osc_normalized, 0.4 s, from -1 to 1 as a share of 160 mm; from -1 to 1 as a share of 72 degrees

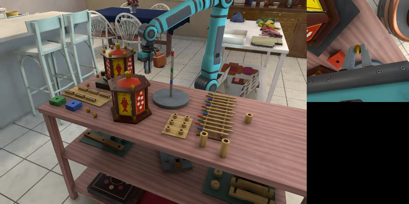R 464 -298 859, 0 0 -100, -84 54 0, 16. Camera 1522 172 1336, -79 -33 -51, -38 93 0

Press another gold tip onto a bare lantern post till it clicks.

[0.451, 0.129, 0.273, -0.002, 0.004, -0.212, 1.00]
